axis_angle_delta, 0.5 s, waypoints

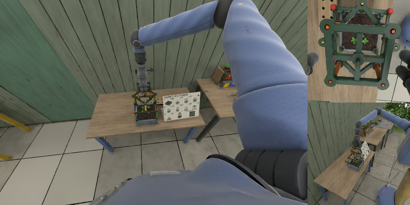R 808 -93 476, 2 0 -100, -99 11 -2, 136, tips 0 -80 177, 15 78 178, -15 78 178. Base. Camera 135 -23 1040, 63 -15 -76, -23 -97 0

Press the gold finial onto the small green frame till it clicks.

position: 0.0 0.0 2.6; gripper: 13.7; thumb: 0.0 0.0 0.0; index: 0.0 0.0 0.0; middle: 0.0 0.0 0.0
base: 0.0 0.0 0.0
